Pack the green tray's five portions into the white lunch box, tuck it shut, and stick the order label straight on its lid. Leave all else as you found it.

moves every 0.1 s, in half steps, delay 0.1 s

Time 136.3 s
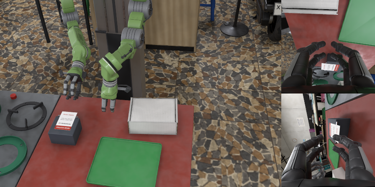C543 R403763533486531406505595531024t518480647i518520647m482520647r482480647e388729664 L452757508487599504494503400013t518514647i518486646m482486647r482514646e481712578

R497570488485500502500
R498550494489500502500
R499524498
hold
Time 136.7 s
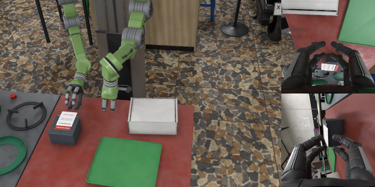C543 R402776530485521403503598521024t518480647i518520647m482520647r482480647e390733659 L453758507486599504494503400013t518514647i518486646m482486647r482514646e481712578

hold
hold
hold
hold
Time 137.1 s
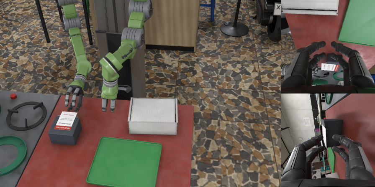C543 R402777530485521403503598521024t518480647i518520647m482520647r482480647e390733659 L453757508486599504494503400013t518514647i518486646m482486647r482514646e481712578

R500500488t500505500i500495500m500495500r500505500
R499500477t500509497i500489496m500489496r500511496
R498498463499498498500t500503500i500498500m500498500r500502500
R498498456t500504498i500495498m500495498r500505498
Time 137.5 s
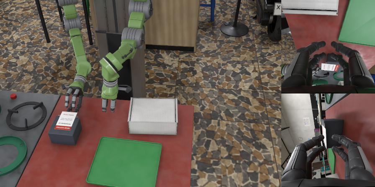C543 R402777528485521403503598521016t518484647i518516646m482516646r482484646e391734656 L453757508486599504494503400013t518514647i518486646m482486647r482514646e481712578

R497500462500500500500t500511495i500485494m500485494r500515494
R497500473t500502500i500498500m500498500r500502500
R497498488t500506498i500492497m500492497r500508497
Rt500492504i500510505m500510505r500491504
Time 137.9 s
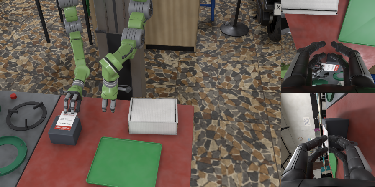C543 R401778520486521403503598520000t518492643i518506642m482506642r482493643e394735650 L453758507486599504494503400013t518514647i518486646m482486647r482514646e481712578

Rm500511506r500491504
R500500496t500492503m500513507r500489505
Rt500498500i500503501m500514506r500497501
R500500496m500515506
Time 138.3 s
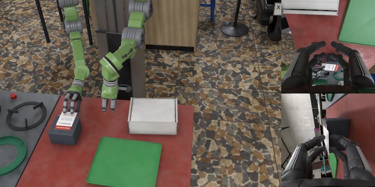C543 R401777520486521403503598521014t518485647i518515647m482508644r482484647e394735650 L453757508486599504494503400013t518514647i518486646m482486647r482514646e481712578

Rm500504501r500502499
Rm500497498
Rm500494498r500501500
R502496506
